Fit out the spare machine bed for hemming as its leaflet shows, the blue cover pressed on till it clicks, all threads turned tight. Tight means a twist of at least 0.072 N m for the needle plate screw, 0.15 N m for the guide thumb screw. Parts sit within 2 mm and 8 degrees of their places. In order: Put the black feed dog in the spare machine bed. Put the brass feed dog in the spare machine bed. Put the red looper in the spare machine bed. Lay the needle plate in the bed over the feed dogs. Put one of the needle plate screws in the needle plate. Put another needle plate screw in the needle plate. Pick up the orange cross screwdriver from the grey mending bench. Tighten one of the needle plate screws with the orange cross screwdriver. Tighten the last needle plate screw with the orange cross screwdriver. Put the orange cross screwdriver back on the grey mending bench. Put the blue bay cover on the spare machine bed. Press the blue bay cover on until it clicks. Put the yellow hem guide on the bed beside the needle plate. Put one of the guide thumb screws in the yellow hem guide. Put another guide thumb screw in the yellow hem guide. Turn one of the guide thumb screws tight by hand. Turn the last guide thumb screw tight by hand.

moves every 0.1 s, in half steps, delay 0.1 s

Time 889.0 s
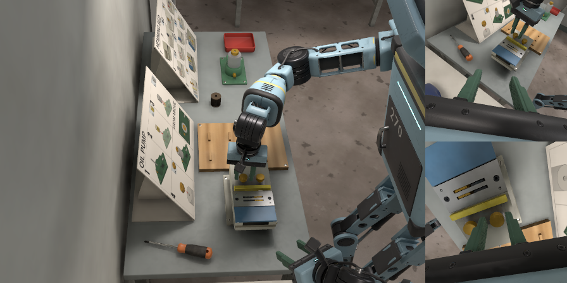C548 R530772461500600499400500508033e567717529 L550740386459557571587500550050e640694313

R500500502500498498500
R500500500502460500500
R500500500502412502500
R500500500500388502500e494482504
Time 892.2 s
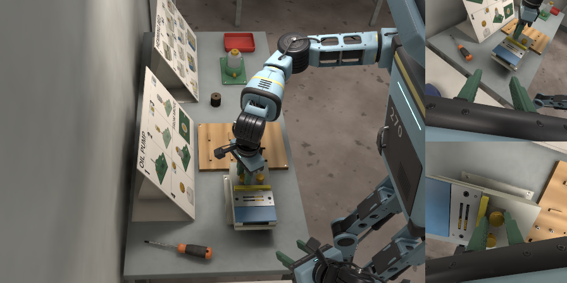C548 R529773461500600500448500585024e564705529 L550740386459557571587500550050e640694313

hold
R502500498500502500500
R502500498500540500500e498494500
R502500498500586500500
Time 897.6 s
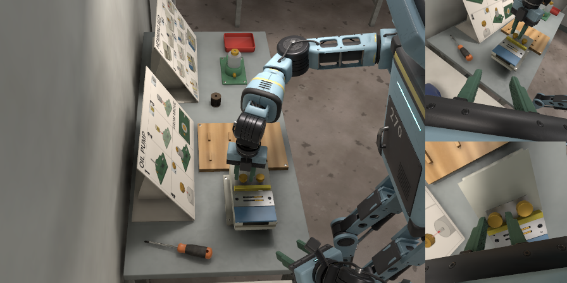C548 R529773461500600500600500499033e565708530 L550740386459557571587500550050e640694313

R500502500500382502500
R500500500500384502500e498490498
R500500500500382502500
R500498500500384502500
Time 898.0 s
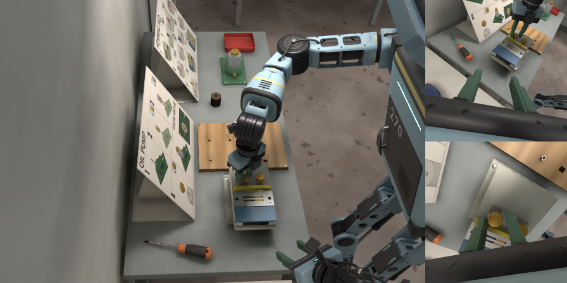C548 R529773461500600499564500577033e565707530 L550740386459557571587500550050e640694313

R500500500500384502500e498492498
R500500500500382502500
R500500500500386502500
R500500500500424500500
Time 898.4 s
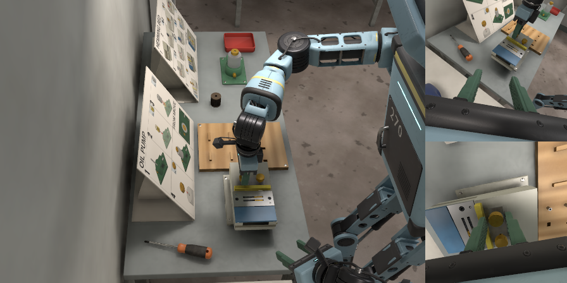C548 R529773461500600499480501598033e564705529 L550740386459557571587500550050e640694313

R500500500500470500500
R500500500500494500500
hold
R500500500500500500467
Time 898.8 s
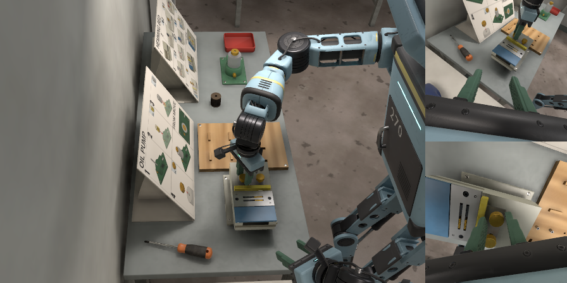C548 R529773461500600500448501585033e564705529 L550740386459557571587500550050e640694313

hold
hold
hold
R502500498500504500500
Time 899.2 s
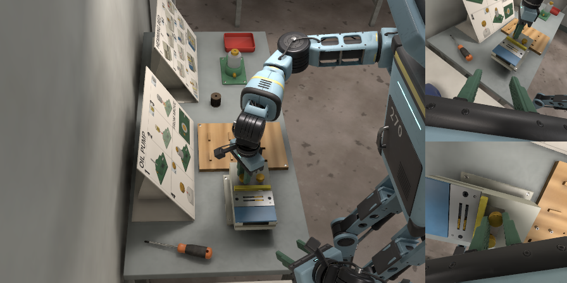C548 R529773461500600500448500585023e564705529 L550740386459557571587500550050e640694313

R502500498500540500500e498496500
R500500498500586500500
R500500498500612498500
R500500498500618498500e500504500
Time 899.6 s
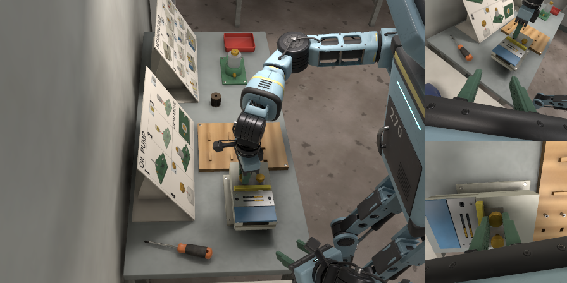C548 R529773461500600500488500599023e564705529 L550740386459557571587500550050e640694313

R500500500500618498500
R500500500500618498500
R500500500500618498500e502506502
R500500500500618498500
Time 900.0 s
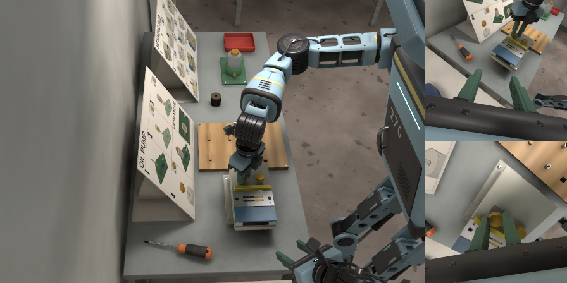C548 R529773461500600500570500571023e564707529 L550740386459557571587500550050e640695312

R502500502500616498500
R502500502500618498500e502506502
R502500502500618496500
R502500502500616496500
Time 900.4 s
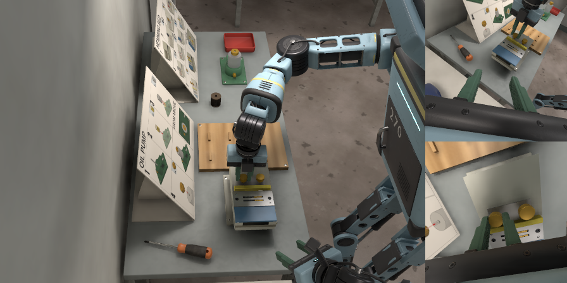C548 R529773461499600500600501491023e565708530 L550740386459557571587500550050e640694312

R504500502500618496500e502506502
R504500502498618496500
R504500502498618496500
R504500502500618496500
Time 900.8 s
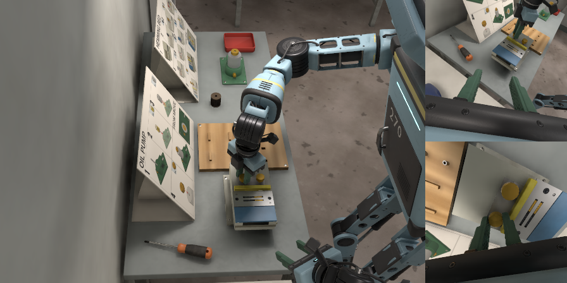C548 R529773461499600500555500417023e565710530 L550740386459557571587500550050e640694312

R504500500500616496500e502508500
R506500500498618496500
R506500500498618496500
R504498500498616496500e504510500
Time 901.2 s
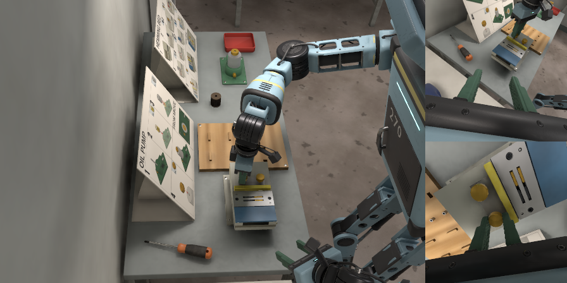C548 R529773461500600500470500405023e565712529 L550740386459557571587500550050e640695312

R504498498498616498500
R504498498498618498500
R504498498498616498500e504512500
R504498498498612498500
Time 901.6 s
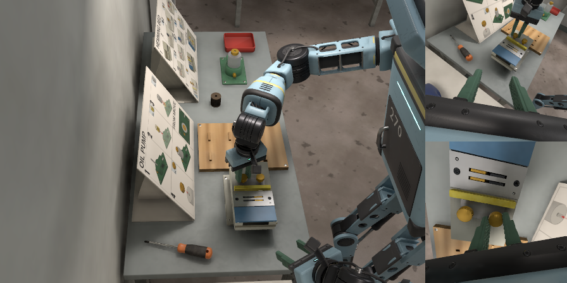C548 R529773461500600500407500463023e566715529 L550740386459557571587500550050e640694313

R502498498500578498500
R502498498500532498500
hold
hold
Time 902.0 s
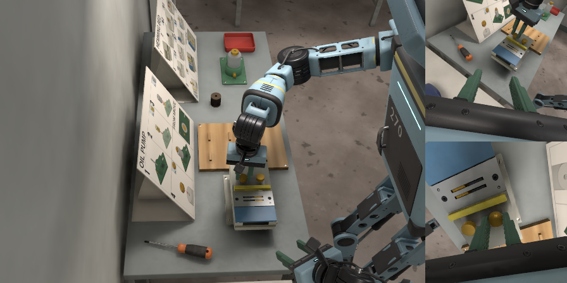C548 R529773461500600500400500508023e567717529 L550740386459557571587500550050e640694313

R502498498498500498510
hold
hold
R500500500500498500500
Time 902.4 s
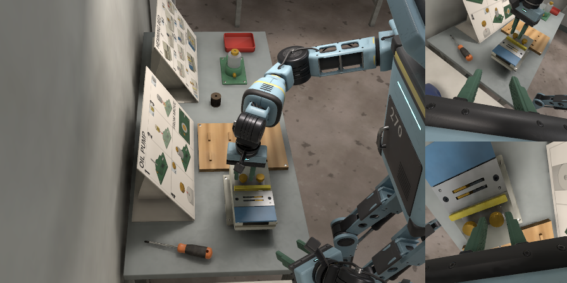C548 R529773461500600499400500508033e567717529 L550740386459557571587500550050e640694313

R500502500500496500500
R500502500500460500500
R500500500500414502500e494486502
R500498500500388502500
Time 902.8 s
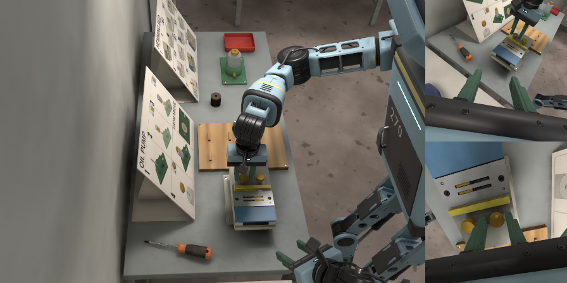C548 R530773461500600499401500486033e567717529 L550740386459557571587500550050e640694313

R500500502500384502500
R500500500500384502500e496484500
R500502500502384502500
R500500500500382502500
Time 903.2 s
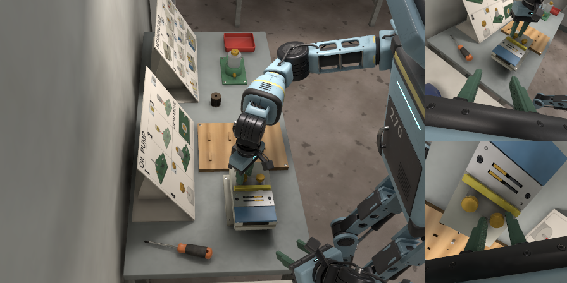C548 R529773461500600500448500415033e566714530 L550740386459557571587500550050e640694312

R500500500500384500500
R500500500500384502500e496484500
R500500500500382502500
R500500500500382502500
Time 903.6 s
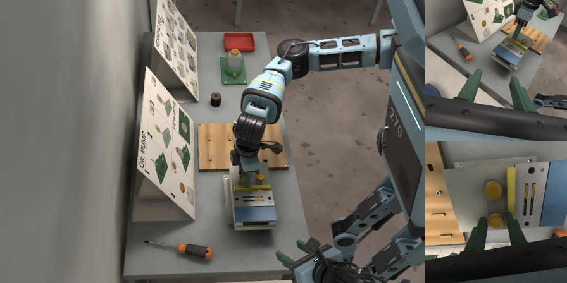C548 R530773461500600500533500406033e565711530 L550740386459557571587500550050e640694313

R500500500500382502500
R500500500500382502500e496488498
R500500500500382502500
R500500500500384502500
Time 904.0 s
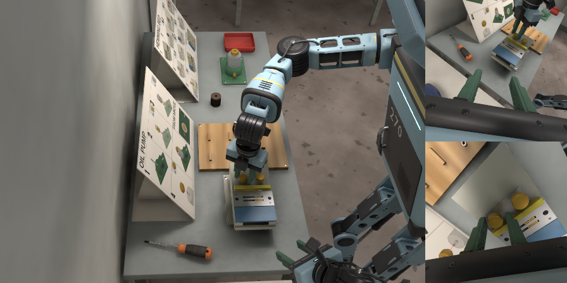C548 R529773461500600499594500466033e565709530 L550740386459557571587500550050e640694313

R500500500502382502500e498490498
R500500500502382502500
R500500498500384502500
R500500500500384502500e498492500
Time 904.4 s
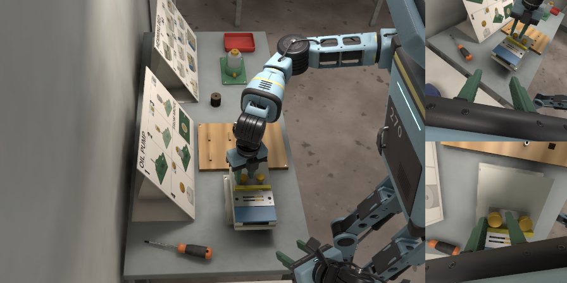C548 R530773461500600500585500552033e565707529 L550740386459557571587500550050e640694313

R500500502500382502500
R500500500500384500500
R500502500500382500500e500492498
R500500500500384502500
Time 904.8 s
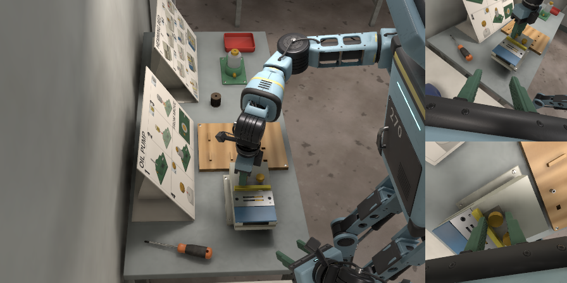C548 R530774461500600500514500599033e564706529 L550740386459557571587500550050e640694312

R500498500500386502500
R500500500500424500500
R500500500498468500500
hold
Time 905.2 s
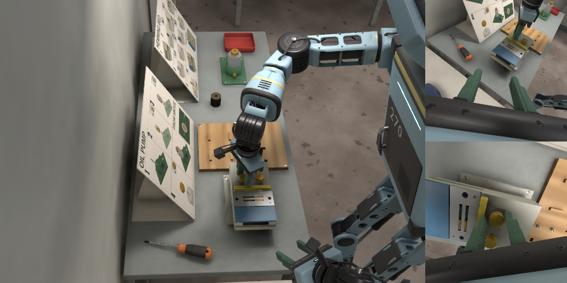C548 R529773461500600500448500586033e564705529 L550740386459557571587500550050e640694313

R500500500
R500500500500502500467
hold
R500500500
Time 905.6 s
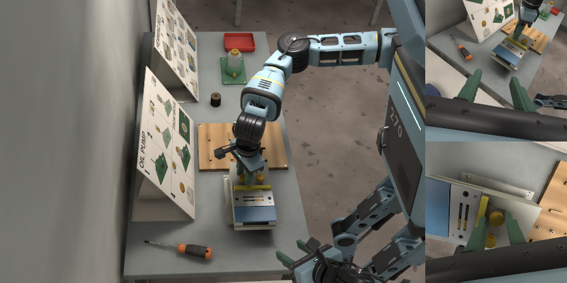C548 R529773461500600499448501585025e564705530 L550740386459557571587500550050e640694313

hold
R500500498500502500500
R500500498500540500500e498496498
R500500498500588500500
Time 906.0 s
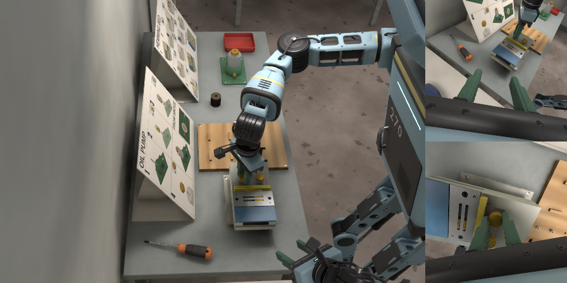C548 R529773461500600499452501588023e564705530 L550740386459557571587500550050e640694313

R500500498500612498500
R500500498500618498500e500504498
R500500500500618498500
R500500500500618498500
